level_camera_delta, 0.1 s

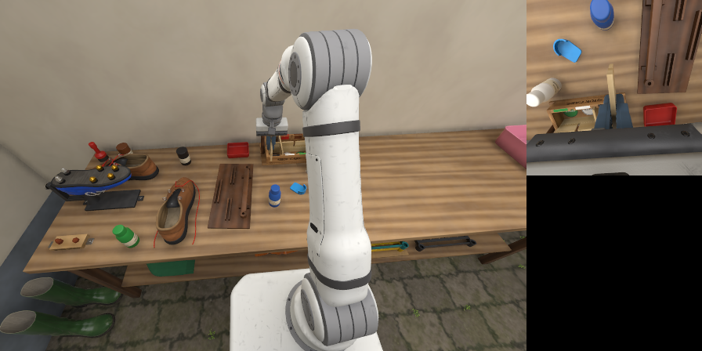R 29 563 622, -1 100 3, -100 -1 -5, 5. Base. Head -5 50. Camera 761, 0 77 64, 100 0 0

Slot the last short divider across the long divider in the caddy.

R540501547501498499495
